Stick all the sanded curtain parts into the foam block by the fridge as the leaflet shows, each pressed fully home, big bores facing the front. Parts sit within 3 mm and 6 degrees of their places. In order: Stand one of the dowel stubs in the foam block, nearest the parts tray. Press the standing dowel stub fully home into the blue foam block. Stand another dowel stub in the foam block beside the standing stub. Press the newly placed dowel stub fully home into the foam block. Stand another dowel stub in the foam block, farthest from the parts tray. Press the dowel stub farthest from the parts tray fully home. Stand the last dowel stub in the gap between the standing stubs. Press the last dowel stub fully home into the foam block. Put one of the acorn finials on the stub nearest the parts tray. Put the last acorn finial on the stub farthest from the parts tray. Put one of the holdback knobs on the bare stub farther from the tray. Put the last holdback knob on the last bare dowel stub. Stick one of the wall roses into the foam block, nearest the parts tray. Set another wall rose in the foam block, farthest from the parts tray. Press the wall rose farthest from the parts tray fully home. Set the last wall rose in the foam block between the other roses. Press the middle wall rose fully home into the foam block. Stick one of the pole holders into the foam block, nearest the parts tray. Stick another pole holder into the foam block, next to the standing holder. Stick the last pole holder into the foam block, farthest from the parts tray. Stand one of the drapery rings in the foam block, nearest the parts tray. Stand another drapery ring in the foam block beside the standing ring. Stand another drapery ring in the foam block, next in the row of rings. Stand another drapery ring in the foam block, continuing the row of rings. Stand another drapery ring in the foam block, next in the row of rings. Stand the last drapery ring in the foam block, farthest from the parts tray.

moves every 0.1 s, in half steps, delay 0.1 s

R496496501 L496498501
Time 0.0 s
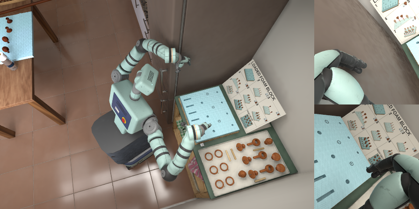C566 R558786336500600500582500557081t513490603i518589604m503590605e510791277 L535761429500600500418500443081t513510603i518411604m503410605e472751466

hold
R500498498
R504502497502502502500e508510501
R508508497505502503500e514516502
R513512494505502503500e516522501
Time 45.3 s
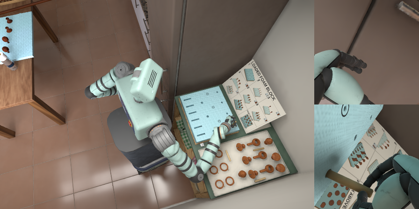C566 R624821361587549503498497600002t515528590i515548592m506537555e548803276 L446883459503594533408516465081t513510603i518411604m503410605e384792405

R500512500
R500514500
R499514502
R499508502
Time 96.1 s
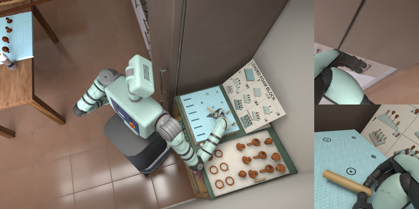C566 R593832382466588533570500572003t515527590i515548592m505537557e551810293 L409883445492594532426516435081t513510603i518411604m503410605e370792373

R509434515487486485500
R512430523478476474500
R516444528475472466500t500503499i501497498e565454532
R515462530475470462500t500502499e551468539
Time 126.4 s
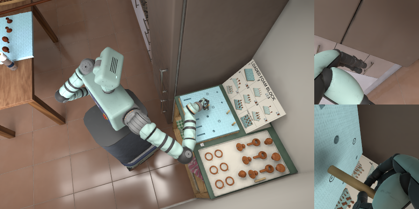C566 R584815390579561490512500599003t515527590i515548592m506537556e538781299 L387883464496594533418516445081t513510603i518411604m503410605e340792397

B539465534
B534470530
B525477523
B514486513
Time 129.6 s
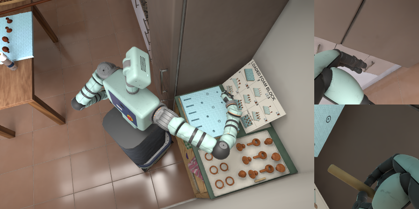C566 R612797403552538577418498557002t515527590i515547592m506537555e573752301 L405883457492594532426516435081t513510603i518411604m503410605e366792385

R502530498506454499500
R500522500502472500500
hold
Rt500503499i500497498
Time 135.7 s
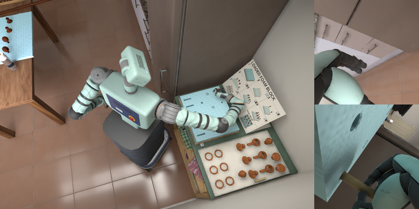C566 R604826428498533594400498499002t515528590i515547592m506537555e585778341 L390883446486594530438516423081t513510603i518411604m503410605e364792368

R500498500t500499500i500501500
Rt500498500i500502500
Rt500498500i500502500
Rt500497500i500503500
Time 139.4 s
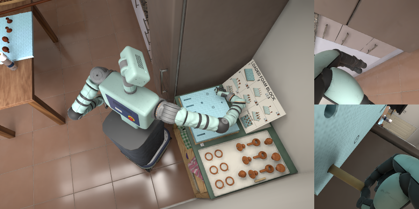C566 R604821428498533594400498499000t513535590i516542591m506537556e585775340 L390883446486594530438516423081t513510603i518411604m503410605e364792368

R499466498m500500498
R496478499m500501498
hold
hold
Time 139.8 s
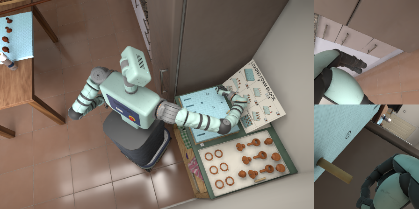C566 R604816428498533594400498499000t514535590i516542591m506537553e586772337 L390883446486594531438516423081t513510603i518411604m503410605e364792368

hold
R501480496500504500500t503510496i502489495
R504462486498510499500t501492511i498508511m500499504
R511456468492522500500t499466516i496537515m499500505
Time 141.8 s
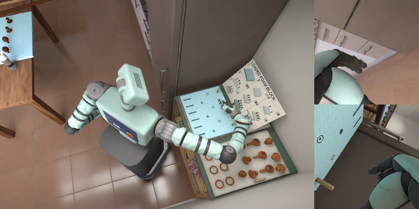C566 R608805387525541588404498528061t512489603i513589604m505537563e581754293 L388883418486594531438516423081t513510603i518411604m503410605e362792341

B475486500
B488493500
hold
hold
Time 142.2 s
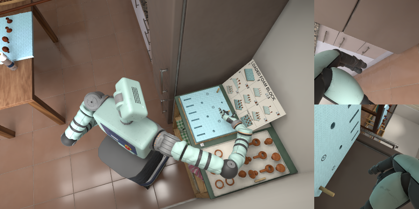C566 R607805374525541588404498528061t512489603i513589604m505537563e580755280 L387883404486594531438516423081t513510603i518411604m503410605e361793328

hold
hold
hold
hold
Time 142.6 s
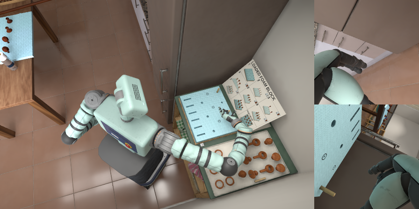C566 R607805376525542587404498528061t512489603i513589604m505537563e580755280 L387883406486594530438516423081t513510603i518411604m503410605e361792327

hold
hold
hold
R507490481495516503500
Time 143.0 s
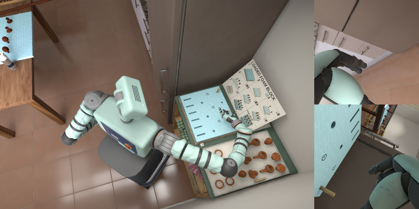C566 R607805375525542587404498528061t512489603i513589604m505537563e580755280 L387883405486594531438516423081t513510603i518411604m503410605e361792327

R518484457489534503500
R523480440486546506500
R527482433485552508500
R531486434485554510500
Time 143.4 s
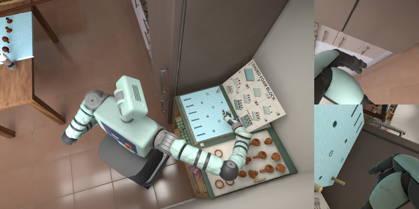C566 R612803367542549577413498549061t512489603i513589604m505537563e576743274 L387883405486594531438516423081t513510603i518411604m503410605e361792328

R532490436486554513500
R533494432486554515500
R534494430488556515500
R536494429491556516500
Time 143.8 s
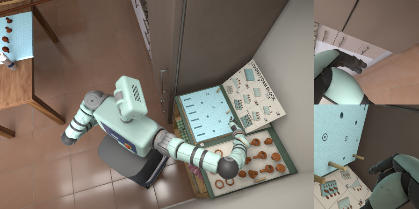C566 R619802350563561548440498580061t512489603i513589604m505537563e570723276 L387883405486594531438516423081t513510603i518411604m503410605e361792327

R536494429493556517500
R536494431493556517500
R536494431495556517500
R536496431497556518500
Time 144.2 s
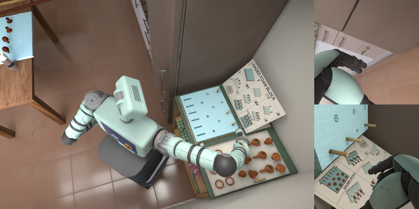C566 R627802333568572515479499598061t512489603i513589604m505537563e565714277 L387883405486594531438516423081t513510603i518411604m503410605e361792327

R537496431499556518500
R540494430503556519500
R540494428505556518500
R541498426506556516500
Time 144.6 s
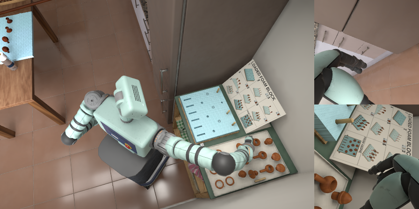C566 R635802316557581488522499598061t512489603i513589604m505537563e563711278 L387883405486594531438516423081t513510603i518411604m503410605e361792328

R541504426508556517500
R541510426510556515500
R541518426511556513500
R542530424511556513500
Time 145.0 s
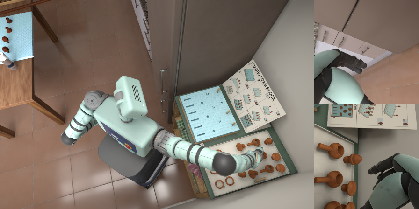C566 R643804299537589473560499580061t512489603i513589604m505537563e565713278 L387883405486594531438516423081t513510603i518411604m503410605e361792328

R541540426513554512500
R536550435512548508500
R529556446511540505500
R519558460509530505500
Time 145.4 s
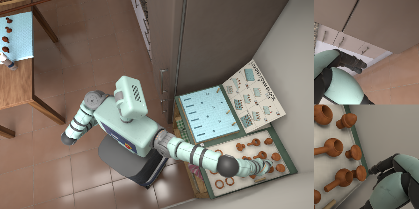C566 R651814283516594471587501550061t512489603i513589604m505537563e571723278 L387883405486594531438516423081t513510603i518411604m503410605e361792328

R512548470508520502500e493584434
R510536470505516497500e478594415
R512534472504514495500e483588441
R509544484503512497500e493580471
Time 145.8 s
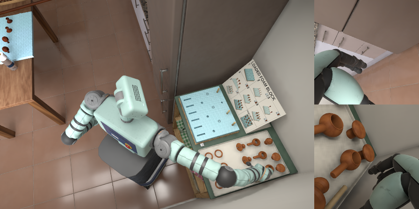C566 R654826276508596474594502534061t512489603i513589604m505537563e570741266 L387883405486594530438516423081t513510603i518411604m503410605e361792328

R506554493502508499500e497574487
R504548499
R501522502
hold
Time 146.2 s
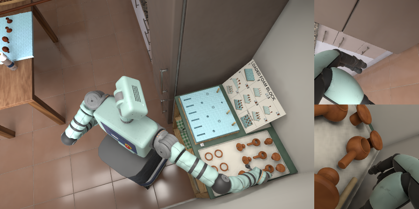C566 R655837273507597475596500528061t512489603i513589604m505537563e569756262 L387883405486594531438516423081t513510603i518411604m503410605e361792328

hold
R498512501500502500500
R498528499
R500530500
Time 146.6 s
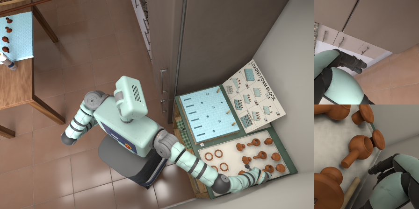C566 R655839273507597475596500528061t512489603i513589604m505537563e569759262 L387883405486594531438516423081t513510603i518411604m503410605e361792328

R499524502
R499512502
hold
hold
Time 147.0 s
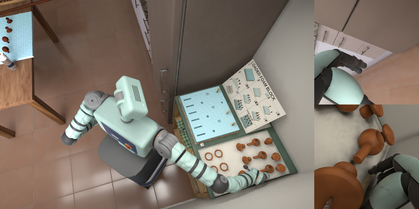C566 R656845273507597475596500528061t512489603i513589604m505537563e569764262 L387883405486594531438516423081t513510603i518411604m503410605e361792328

R498498501
R498500501
R499500502
hold
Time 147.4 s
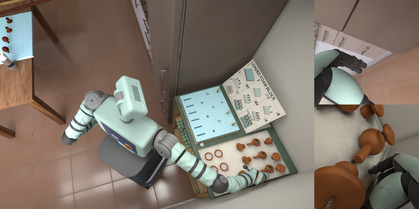C566 R655845273507597475596500528061t512489603i513589604m505537563e569764262 L387883405486594531438516423081t513510603i518411604m503410605e361792328

hold
R498498501t501501500
R499500502
R499500502
hold
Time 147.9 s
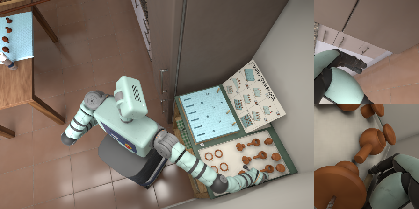C566 R655845273507597475596500528061t513489603i513589604m505537563e569765263 L387883405486594531438516423081t513510603i518411604m503410605e361792328

hold
Rt500507502i499497501
Rt500511498i499495501
Ri500495501
Rt501510496i500496501
Rt501507495i500492497
Rt501505497i501493500
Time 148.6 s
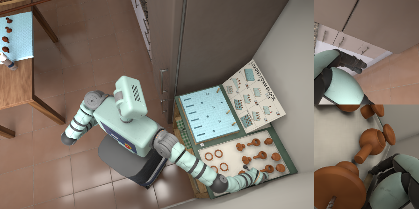C566 R655845273507597475596500528049t512499601i512586604m505537563e569765263 L387883405486594531438516423081t513510603i518411604m503410605e361792327

Rt500504502i501491503m500500499
Rt500507503i502487504m500500497
Rt499510503i501486504
R499494502t500511501m500500497
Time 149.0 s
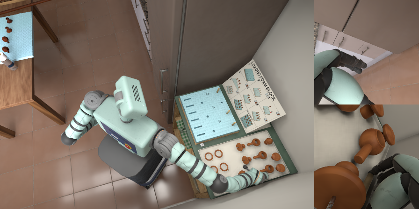C566 R655845273508597476596499528048t513500600i512584605m505537561e569765263 L387883405486594531438516423081t513510603i518411604m503410605e361792327

R498488501t500511498i501485502m500500497
R499480502t500511498
R499476502i501485502m500500497
hold
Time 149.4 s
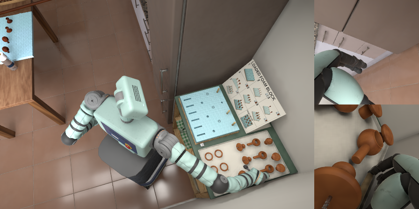C566 R656843273507597475596500527046t513503601i512585604m505537558e569763262 L387883405486594531438516423081t513510603i518411604m503410605e361792327

R497492503
Rt499508498m500500498
hold
R499494502
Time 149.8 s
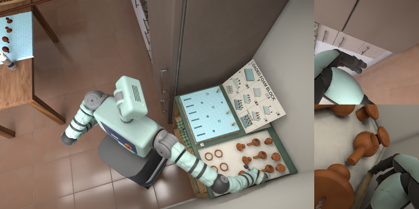C566 R655841273507597475596500528045t513503601i513586604m505537555e569761262 L387883405486594531438516423081t513510603i518411604m503410605e361792328

R496472505m500501498
R494446513498496499500
R488428528498488499500
R482416543500484500500
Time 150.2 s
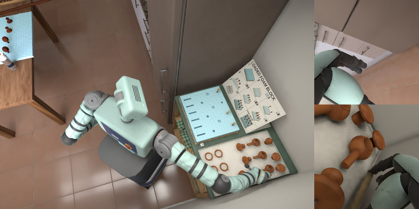C566 R655836274508597475596500529046t512503601i513586604m505538553e569755262 L387883405486594531438516423081t513510603i518411604m503410605e361792328

R473438561501480502500e527366597
R469460568499478502500e524392608 Le498500499
R472460565498478501500
R468458572500472500500e487450525
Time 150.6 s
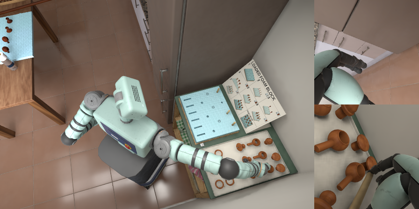C566 R651823285511597476590500543046t512503601i513586604m505538553e574729278 L387883405486594531438516423081t513510603i518411604m503410605e361792328

R459464582500468500500e482462497
R454470591501466502500e482472499
R455474596499462502500e488482492
R456482600500460500500e493498481
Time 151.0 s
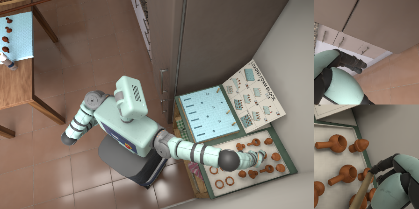C566 R643814303516597480578500562046t512503601i513586604m505538553e571719283 L387883405486594531438516423081t513510603i518411604m503410605e361792327

R455488602500460500500e497514474
R456494600499460502500e504528472
R456498600501458502500t501507499
R456500600502456501500
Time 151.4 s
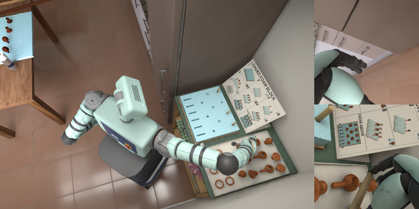C566 R635812324522596484556501583046t512503601i513586604m505538553e570720278 L387883405486594530438516423081t513510603i518411604m503410605e361792327

R456498600502456501500
R456496600502456501500
R457498598500456500500
R457498596500456500500
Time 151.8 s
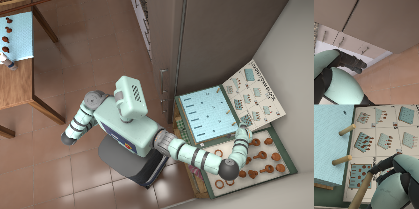C566 R625812346525597493526500597046t514503601i513586604m505538553e574733274 L387883405486594531438516423081t513510603i518411604m503410605e361792328

R458498594502454501500
R457498596502454501500t499508499
R457500596500452500500
R458502594500450500500
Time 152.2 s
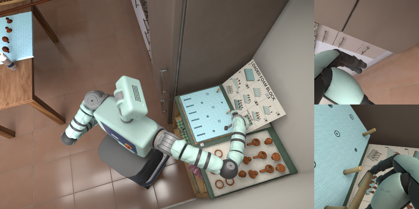C566 R616812367526597502491500600046t514503601i513586604m505538553e579754279 L387883405486594531438516423081t513510603i518411604m503410605e361792328

R456504594502450501500
R456510592500450500500
R457516590500450500500
R461526583500452500500
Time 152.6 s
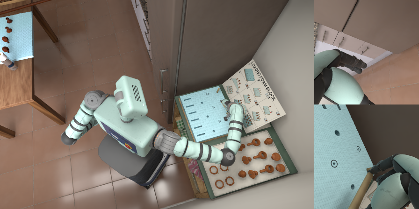C566 R606814388523597512453501588046t513503601i513586604m505538553e584769297 L387883405486594530438516423081t513510603i518411604m503410605e361792327

R466534570500460500500
R478538544502476501500
R489534516502490499500
R496518501501498498500
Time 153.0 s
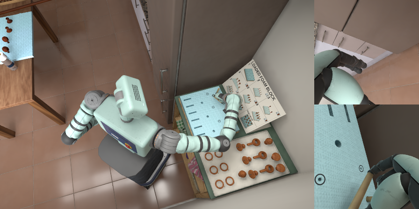C566 R599822404518597518429500570046t513503601i513586604m505538553e583778314 L387883406486594530438516423081t513510603i518411604m503410605e361792327

hold
hold
hold
hold
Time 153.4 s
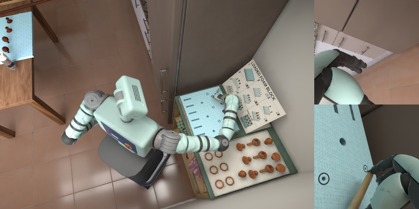C566 R599825404518597518428500570046t513503601i513586604m505538553e582780315 L387883405486594530438516423081t513510603i518411604m503410605e361792327

hold
R501496498t498508498
hold
hold
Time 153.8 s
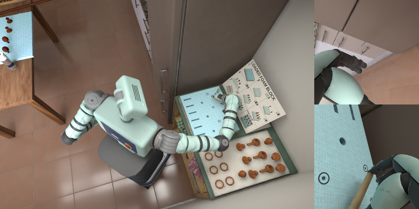C566 R599825404518597518428500570046t513503601i513586604m505538553e582780315 L387883405486594530438516423081t513510603i518411604m503410605e361792328

R498500499
R499512496
R500526492501498502500
R500532492
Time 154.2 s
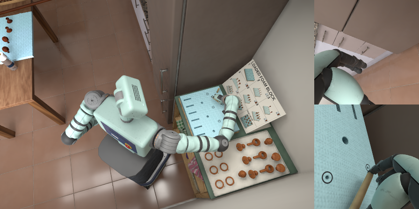C566 R599827403518597519428500570046t512503601i513586604m505538553e582780315 L387883405486594530438516423081t513510603i518411604m503410605e361792328

R501528496
R499514498
R498502499
hold
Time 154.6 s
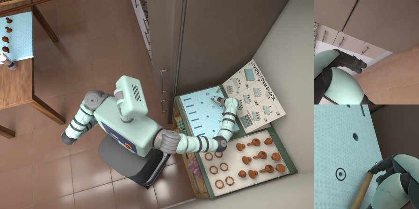C566 R600832402517597519428499569046t512503601i513586604m505538553e580784315 L387883405486594530438516423081t513510603i518411604m503410605e361792328

hold
Rt499506499i500488502
Rt500502500i500496501
Rt500500501i500501500
Rt500499502
Rt499499502i500501500
Rt498499502i500501500
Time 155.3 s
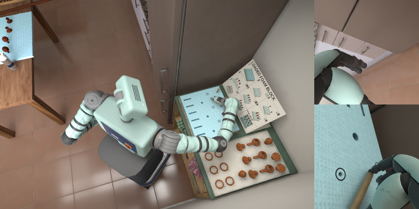C566 R600832402517597519428499569049t512502602i513588604m505538553e580784315 L387883405486594530438516423081t513510603i518411604m503410605e361792328

Rt500495502i500503499m500500502
Rt502491501i500501500m500499505
Rt502492500m500498506
Rt501494499i500499500m500499506
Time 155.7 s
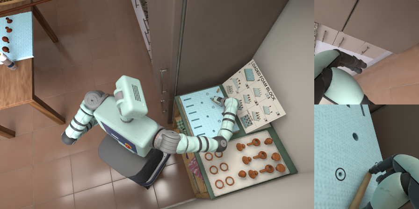C566 R600832402517597519428499569055t512496604i513590603m505537555e580784315 L387883405486594530438516423081t513510603i518411604m503410605e361792328

Rm500500505
Ri500499500
hold
hold
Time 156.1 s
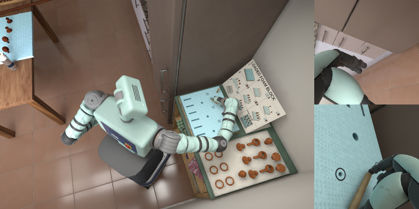C566 R600832402517597519428499569060t513490604i513589604m505536562e580784315 L387883405486594530438516423081t513510603i518411604m503410605e361792328

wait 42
R499488498
R497476497
R493464494
R493456494
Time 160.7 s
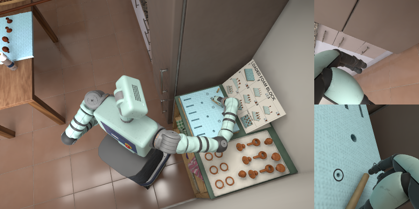C566 R599830402517597519428499569060t513490603i513589604m505536562e581782314 L387883405486594530438516423081t513510603i518411604m503410605e361792328

R493456494
R495460495
R497474497
hold
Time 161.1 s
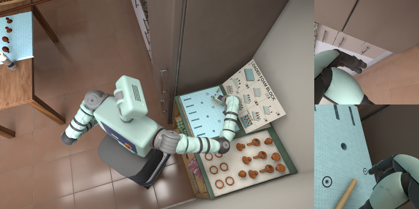C566 R598821401517597519428499569060t513490603i513589604m505536562e583778311 L387883405486594530438516423081t513510603i518411604m503410605e361792328

hold
hold
hold
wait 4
R502494501494520507500t500502500i500494501
